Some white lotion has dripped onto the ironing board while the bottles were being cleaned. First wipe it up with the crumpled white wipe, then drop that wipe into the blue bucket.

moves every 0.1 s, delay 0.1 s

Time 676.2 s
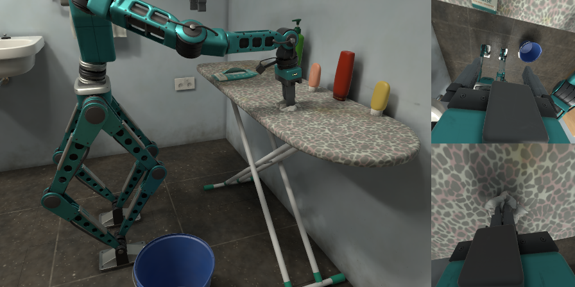C527 R562588500517598504526500403008e481532479 L483518555500600500532500405094e444475616

R498500507
R498501508
R497501508
R497500507
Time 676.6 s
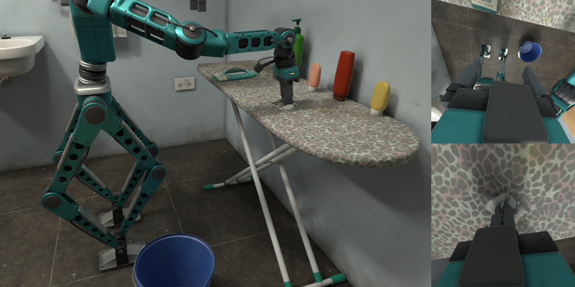C527 R561588503517598504526500403008e481534479 L483518555500600500532500405094e444475616

R498500507
R498500508
R497500508
R497500508
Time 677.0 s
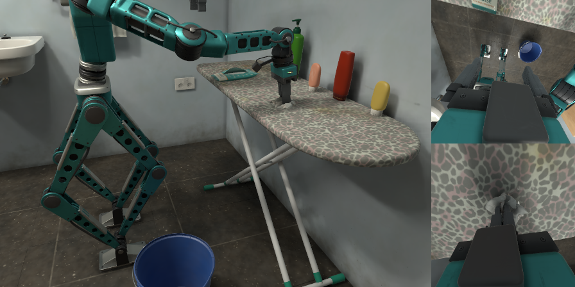C527 R560588506517598504526500403008e481534480 L483518555500600500532500405094e444475616

R498500508
R498501507
R497501507
R497500508
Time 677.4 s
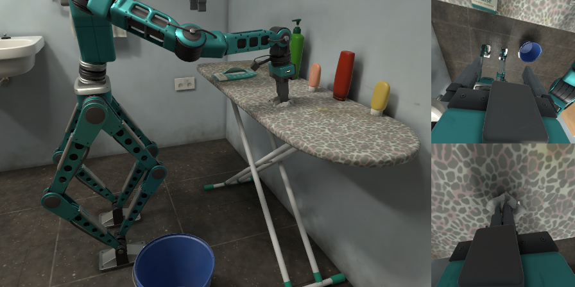C527 R559588510517598504526500403008e481535481 L483518555500600500532500405094e444475616

R497500508
R498500507
R498501507
R498500508
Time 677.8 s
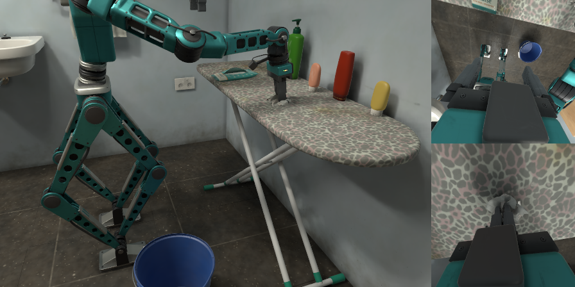C527 R558588513517598504526500403008e480536482 L483518555500600500532500405094e444475616

R497500508
R497500508
R497501507
R498500507
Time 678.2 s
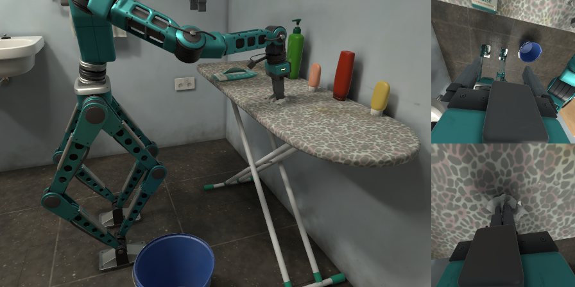C527 R556588516517598504526500403008e480537483 L483518555500600500532500405094e444475616

R498500508
R498500508
R497500508
R497500508
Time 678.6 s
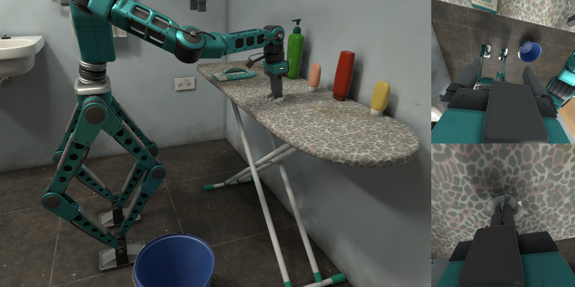C527 R555588520517598504526500403008e480537484 L483518555500600500532500405094e444475616

R497501508
R498501507
R498500507
R498498507
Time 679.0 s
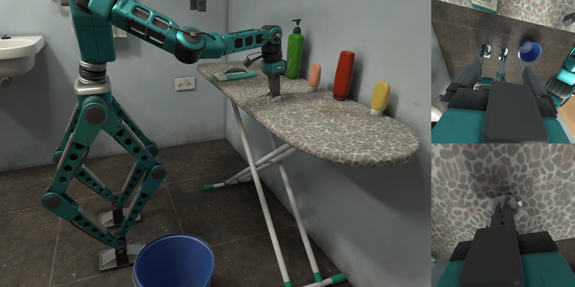C527 R554588523517598504526500403008e480537486 L483518555500600500532500405094e444475616

R498495506
R499490503
R500486501
R500481500
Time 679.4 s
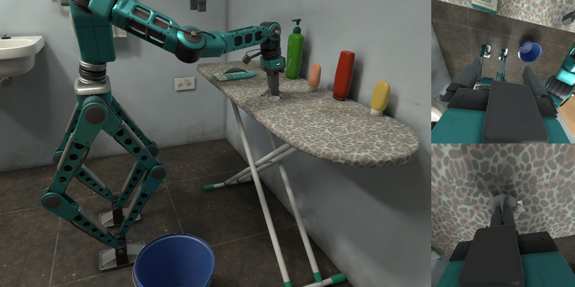C527 R554584525517598504526500403008e480537486 L483518555500600500532500405094e444475616

R500478499e505490495
R500476500
R500477500
R500486500
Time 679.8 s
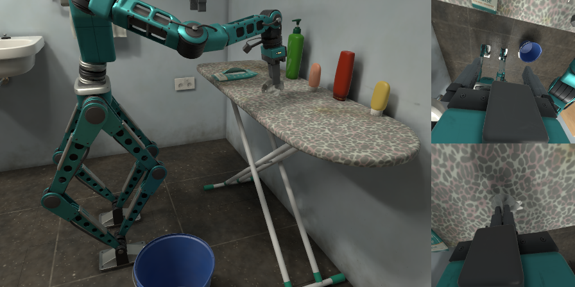C527 R554574525517598504526500403008e482533484 L483518555500600500532500405094e444476616

R500495500
hold
hold
hold
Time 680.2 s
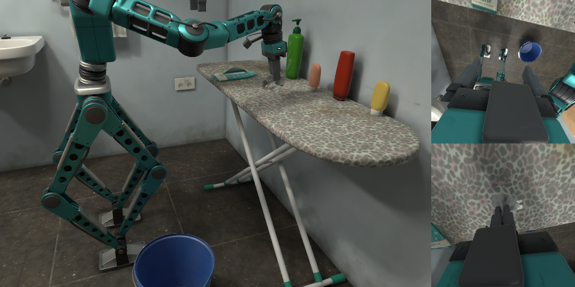C527 R554573525517598504526500403008e482532484 L483518555500600500532500405094e444475616

hold
hold
hold
hold
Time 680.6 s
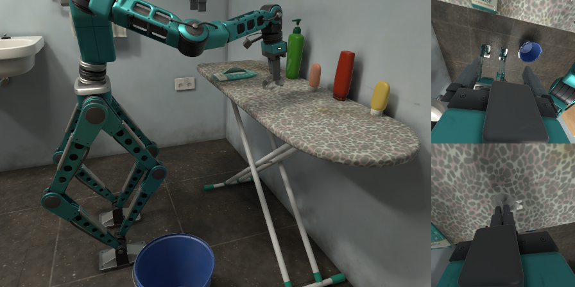C527 R554573525517598504526500403008e482532484 L483518555500600500532500405094e444475616

hold
hold
hold
hold
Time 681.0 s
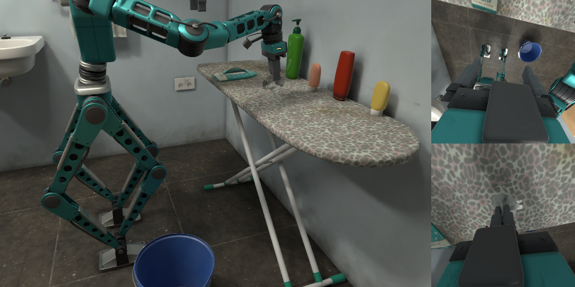C527 R554573525517598504526500403008e482532484 L483518555500600500532500405094e444476616

hold
hold
hold
hold
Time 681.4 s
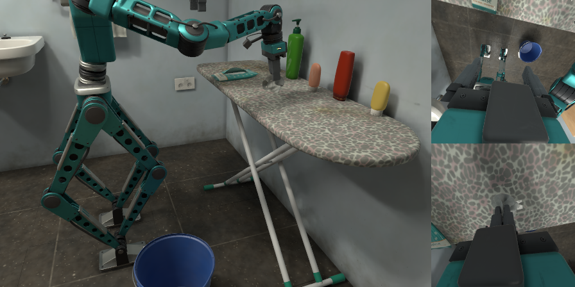C527 R554573525517598504526500403008e482532484 L483518555500600500532500405094e444476616

R503510502501500496500
R505520505503500491500
R506524507503500488500
R506523508503500488500
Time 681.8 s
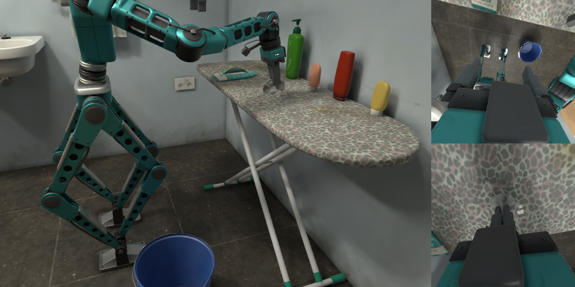C527 R556581527530595508526500403008e479538482 L483518555500600500532500405094e444476616

R506521507503500489500
R506518504503500490500
R506511497502500494500
R506504492
